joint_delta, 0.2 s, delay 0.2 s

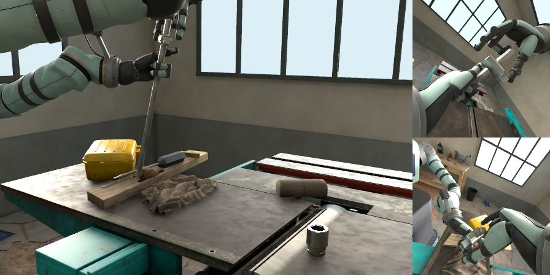R joints 97 69 -60 64 -88 123 102, 520 -267 360, -35 11 -93, 31 95 0, 49, tips 12 -3 105, 13 80 105, 5 37 61. L joints 74 -2 -50 81 12 -46 155, 504 -299 292, 5 -100 -2, -99 -5 10, 0, tips 55 -80 67, 20 -39 47, 4 -38 45. Torso joints 218. Camera -136 -827 325, 80 57 -20, 58 -82 1

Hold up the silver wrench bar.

R534482479451481537468499t500501500i500500500m500500502 L502502499502505496498500t499500500i499499500m500497498
